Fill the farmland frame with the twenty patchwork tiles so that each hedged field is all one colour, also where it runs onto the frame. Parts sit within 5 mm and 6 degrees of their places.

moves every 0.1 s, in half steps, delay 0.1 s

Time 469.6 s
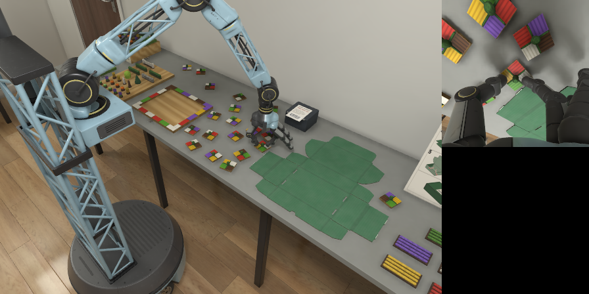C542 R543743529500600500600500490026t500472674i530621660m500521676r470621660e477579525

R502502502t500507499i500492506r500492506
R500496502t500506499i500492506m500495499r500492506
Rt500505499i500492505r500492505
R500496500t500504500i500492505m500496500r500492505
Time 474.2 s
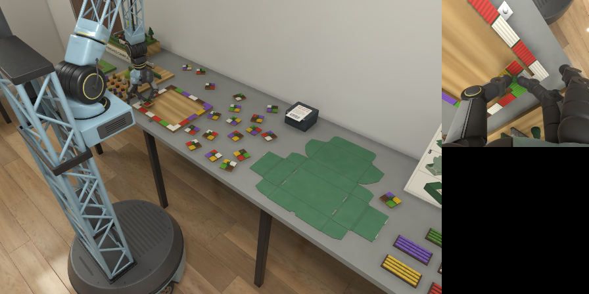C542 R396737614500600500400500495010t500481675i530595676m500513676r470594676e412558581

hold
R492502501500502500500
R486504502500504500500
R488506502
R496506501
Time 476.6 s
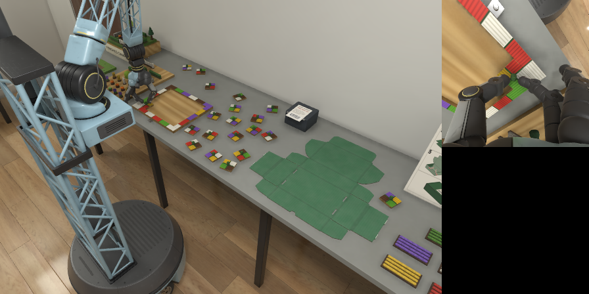C542 R393739614500600500400500497019t500475675i530597675m500517676r470596675e408559584

R521484490500506500500i500518488r500519487
R540486485500514500500i500511492m500503501r500513491
R574490472500524500500i500508494r500508494
R602496459500532500500r500504497
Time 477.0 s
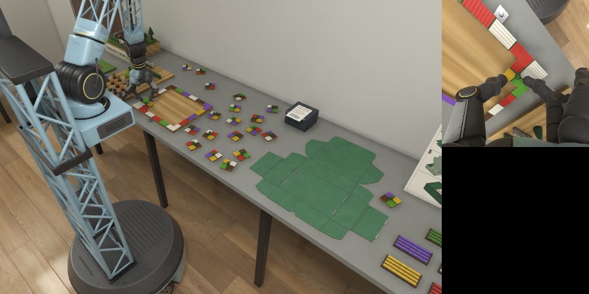C542 R396736613500600500400500500032t500471675i530619662m500526678r470618662e412557579

R621500450500538500500
R627500449500540500500i500501499r500501499
R629500448500542500500
R631500448500542500500
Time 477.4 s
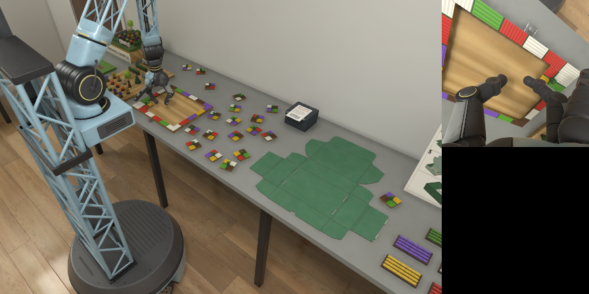C542 R421735604500600500404500527033t500471675i530624658m500527678r470624658e425555570

R631500448500542500500r500502498
R631500448500542500500
R631500448500542498500
R629500448500542498500
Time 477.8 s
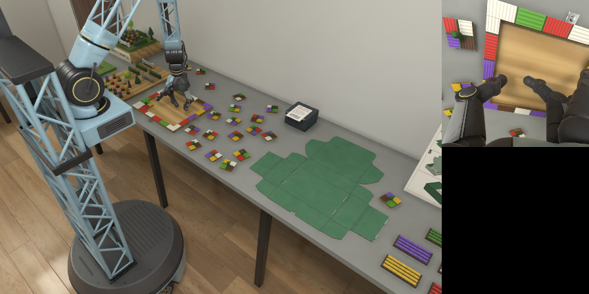C542 R448735593499600500417499555033t500471675i530624657m500527678r470623659e443557555

R629500450500542498500
R631500450500542500500
R631500448500542500500
R629500448500542498500
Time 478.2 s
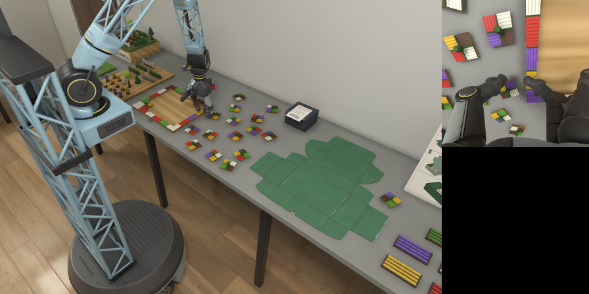C542 R475735583499600500437500578033t500471675i530624657m500527678r470623659e456560540

R629500448500542498500
R629500450500540498500
R631500448500540498500
R629500448500542498500
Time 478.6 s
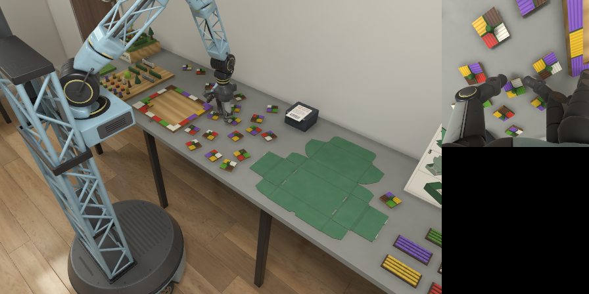C542 R502735572500600500463500593033t500471675i530624657m500527678r470623659e466565528

R624500453500540498500
R614500457500536500500
R587500466500528500500
R559500475500520498500
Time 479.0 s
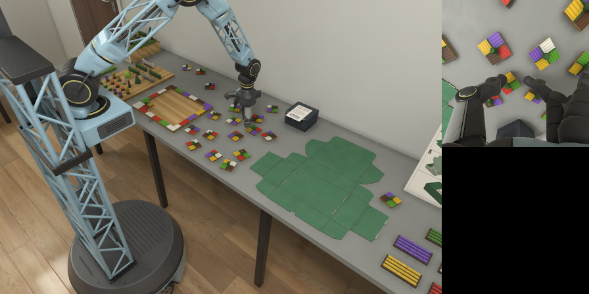C542 R528735562499600500490500600033t500471675i530624657m500527678r470623659e474573520

R528500489
hold
R502500500
hold
